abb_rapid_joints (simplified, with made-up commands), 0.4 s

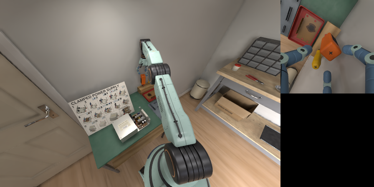R joints 25 62 25 2 89 -26, 633 -290 257, 0 0 -100, 100 2 0, 68, tips 0 -42 147, 36 21 147, -36 21 146. Torso joints 317. Base. Camera 34 165 769, 56 -39 -73, -57 -82 0
MoveAbsJ [24.8,62.5,25.0,2.0,88.6,-26.1], v10, fine, tool0;
g_MoveTo 67.8;
Set_thumb [0.0,-41.6,146.8];
Set_index [36.3,21.2,146.5];
Set_middle [-36.3,21.1,146.4];
Set_torso [316.9];
Set_base [0.0,0.0,0.0];

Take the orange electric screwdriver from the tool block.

MoveAbsJ [24.4,63.0,28.2,1.7,85.6,-17.5], v80, fine, tool0;
g_MoveTo 57.3;
Set_thumb [0.0,-36.6,146.8];
Set_index [32.3,18.2,146.5];
Set_middle [-32.3,19.1,146.4];
Set_base [0.1,0.0,0.0];
